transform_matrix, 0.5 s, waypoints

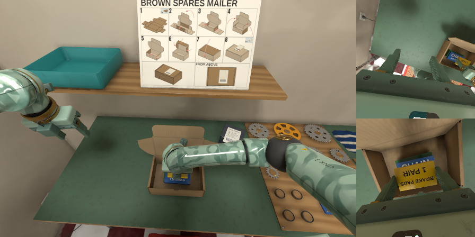R 390 -38 123, 26 -4 -97, -16 -99 -1, 84. L 438 294 357, 21 -1 -98, -1 -100 1, 68. Base. Head -6 45. Camera 103 -8 736, 70 -7 -71, -11 -99 0
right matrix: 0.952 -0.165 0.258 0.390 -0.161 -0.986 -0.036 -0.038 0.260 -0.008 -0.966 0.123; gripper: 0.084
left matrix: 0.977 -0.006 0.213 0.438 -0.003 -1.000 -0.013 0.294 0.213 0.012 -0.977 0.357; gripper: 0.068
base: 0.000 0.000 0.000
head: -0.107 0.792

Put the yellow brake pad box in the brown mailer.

right matrix: 0.950 -0.166 0.264 0.401 -0.163 -0.986 -0.032 -0.036 0.266 -0.013 -0.964 0.074; gripper: 0.073
